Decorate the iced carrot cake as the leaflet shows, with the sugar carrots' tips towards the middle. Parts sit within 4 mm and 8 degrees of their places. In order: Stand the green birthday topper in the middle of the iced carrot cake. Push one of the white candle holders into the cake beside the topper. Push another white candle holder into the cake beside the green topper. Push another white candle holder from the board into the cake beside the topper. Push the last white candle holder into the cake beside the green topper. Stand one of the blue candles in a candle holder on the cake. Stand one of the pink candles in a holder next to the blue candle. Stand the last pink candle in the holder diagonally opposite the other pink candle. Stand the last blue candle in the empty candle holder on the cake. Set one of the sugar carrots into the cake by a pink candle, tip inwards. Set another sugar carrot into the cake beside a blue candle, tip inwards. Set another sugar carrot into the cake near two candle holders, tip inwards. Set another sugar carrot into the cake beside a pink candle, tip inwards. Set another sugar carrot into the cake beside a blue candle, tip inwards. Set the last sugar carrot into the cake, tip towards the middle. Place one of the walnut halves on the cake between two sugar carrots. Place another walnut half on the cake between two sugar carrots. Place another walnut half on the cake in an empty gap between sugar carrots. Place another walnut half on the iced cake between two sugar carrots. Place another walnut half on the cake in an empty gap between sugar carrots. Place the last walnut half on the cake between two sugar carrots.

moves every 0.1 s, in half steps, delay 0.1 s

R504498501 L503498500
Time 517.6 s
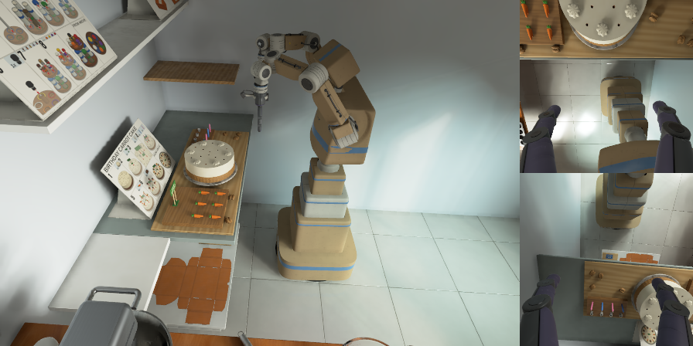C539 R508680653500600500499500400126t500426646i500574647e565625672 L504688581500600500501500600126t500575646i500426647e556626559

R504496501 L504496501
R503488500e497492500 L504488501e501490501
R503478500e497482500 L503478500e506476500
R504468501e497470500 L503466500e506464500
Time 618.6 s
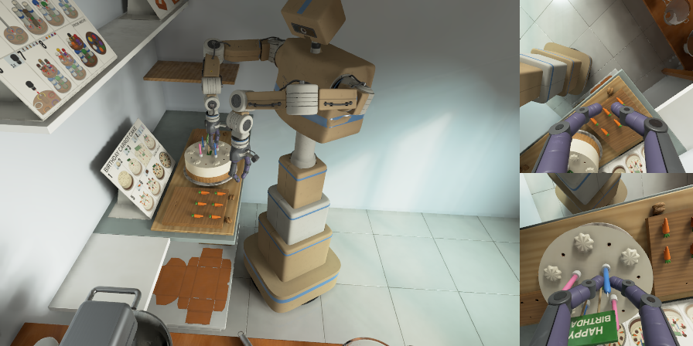C539 R451720574500600500469500405005t500489646i500510646e452623621 L486695487500600500434500425012t500515646i500486647e534607470

R501508501
R503508503
R503506503t500503499i500495498e500502494
Rt500499500i500499500e500498494
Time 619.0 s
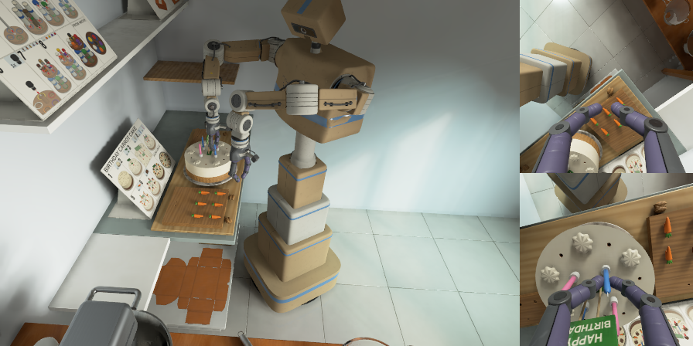C539 R451723574500600501469500405005t500489646i500510646e452625620 L486695487500600500434500425012t500515646i500486647e534607470

R503498500t500498500i500502500
Rt500496500i500504500
Rt500494500i500507500
Ri500505500
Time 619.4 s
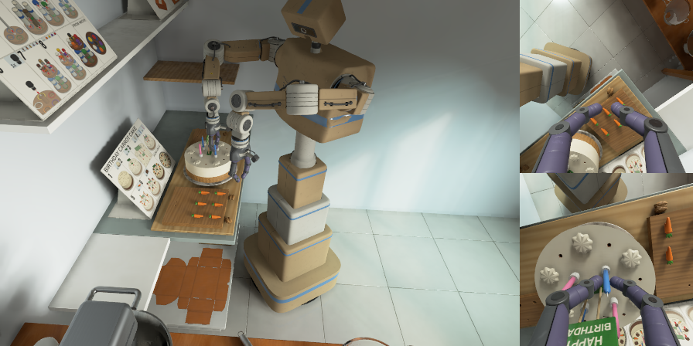C539 R451723574500600500469500405013t500485646i500514646e452624620 L486696487500600500434500425012t500515646i500486647e534607470

hold
hold
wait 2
R501478501
R501458501
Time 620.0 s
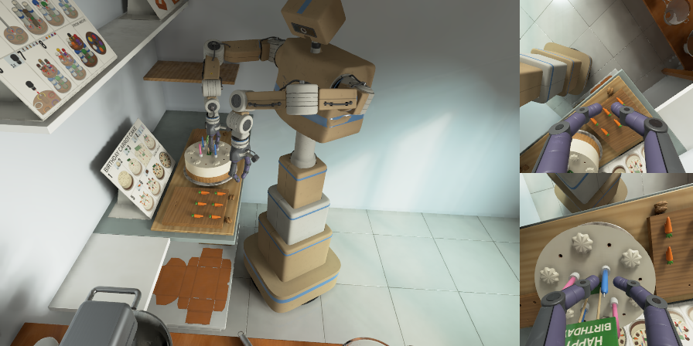C539 R451723574500600500469500405019t500482646i500517646e452624620 L486695487500600500434500425012t500515646i500486647e534607470

R503440500497500500500
R509434503
R528452505
R550480509
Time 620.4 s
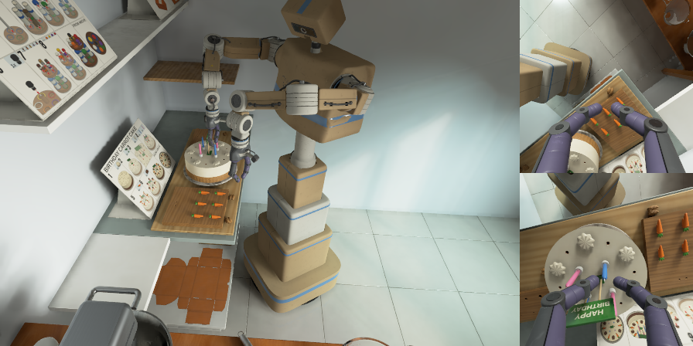C539 R451711574499600499469499405019t500482646i500517646e452617623 L486695487500600500434500425012t500515646i500486647e534606470

R552504506
R538516506
R521514504
R509504503
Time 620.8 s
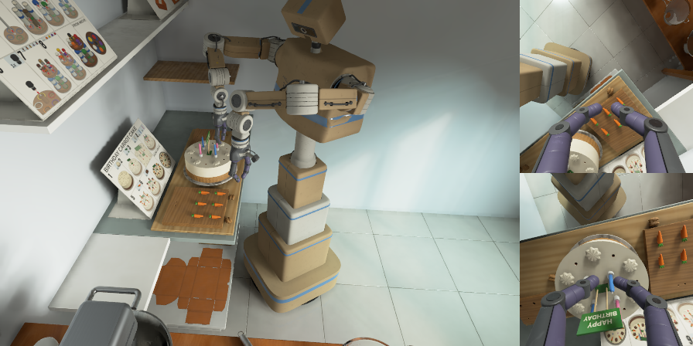C539 R460712575499600499469499405019t500482646i500517646e452618623 L486695487500600500434500425012t500515646i500486647e534607470

hold
hold
R501492501 L504492501
R503480500e497512503 L504480501e497504497
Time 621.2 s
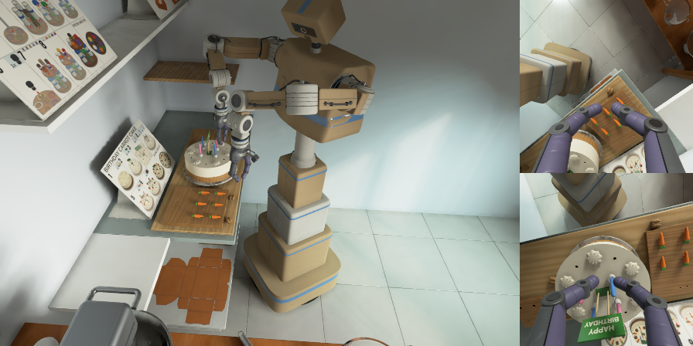C539 R460713575500600499469499405019t500482646i500517646e452619623 L486695487500600500434500425012t500515646i500486647e534606470

R503464500e495518509 L501464501e494500494
R503450503e497510509 L501450501e493488496
R503446503e499496504 L503446503e493478499
R503450503e501482499 L506448503e494476500
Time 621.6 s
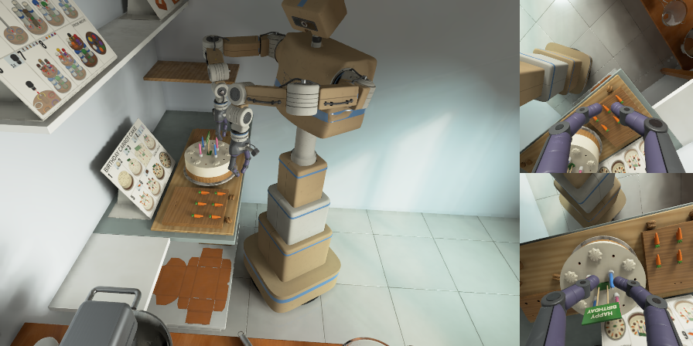C539 R460705575500600499469499405019t500482646i500517646e451620625 L486688487500600500434500425012t500515646i500486647e534605468

R501458501e501470496 L504456501e494474500
R503472500e501474496 L503474500e494480503
R503488500
L504498501
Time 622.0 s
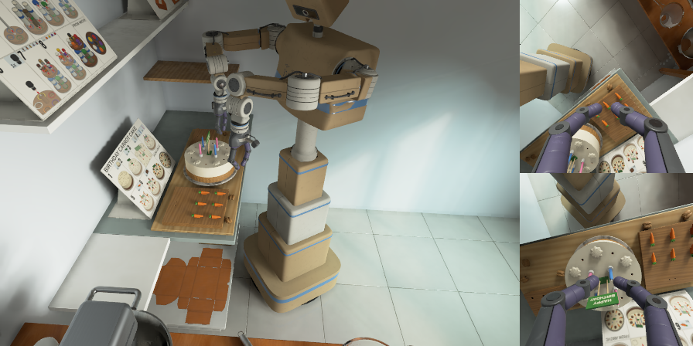C539 R460698575500600499469499405019t500482646i500517646e451616625 L486681487500600500434500425012t500515646i500486647e533600468

hold
hold
hold
B500500499
B500500493
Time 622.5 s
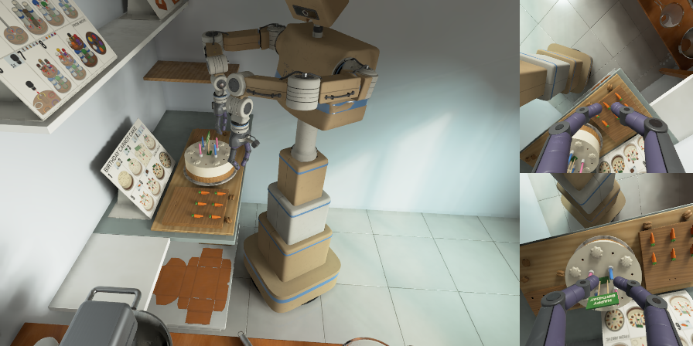C539 R460698575500600499469499405019t500482646i500517646e451616625 L486681487500600500434500425012t500515646i500486647e533600468

B500500483
B501500473
B501500465
B501500457
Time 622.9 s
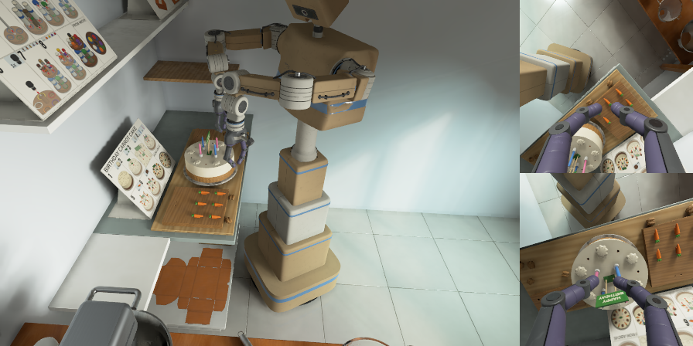C539 R460698582500600499462499407019t500482646i500517646e454616632 L479681492500600500429500430012t500515646i500486647e526600470

B501500448
B501500440
B501500435
B502500429
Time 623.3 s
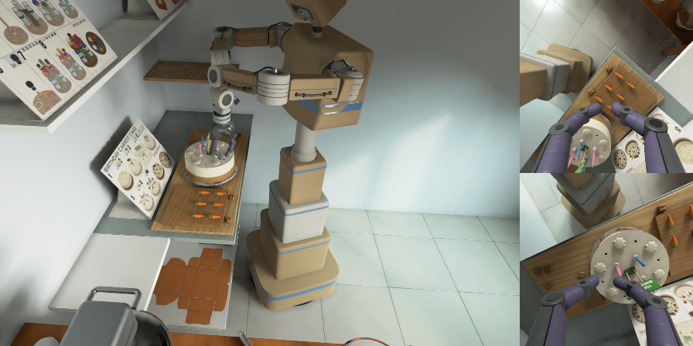C539 R461698596500600499450499414019t500482646i500517646e461616644 L468681504500600500420500440012t500515646i500486647e513600474

B502500422
B502500418
B502500417
B502500414
